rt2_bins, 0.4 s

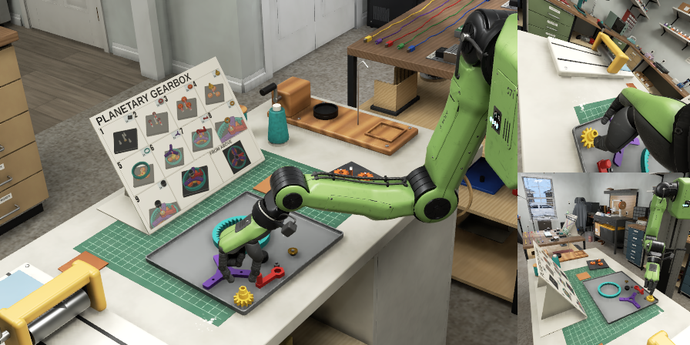R 544 -211 66, 0 0 -100, 99 -17 0, 15, tips 15 26 125, 15 67 126, 6 43 74, -10 40 66. Base. Camera 640 1036 1060, -10 -85 -52, -99 15 -6

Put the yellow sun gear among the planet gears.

0 128 130 108 128 128 130 216 128 128 128 128 128 128 128 128 128 128 128 128 128 128 128
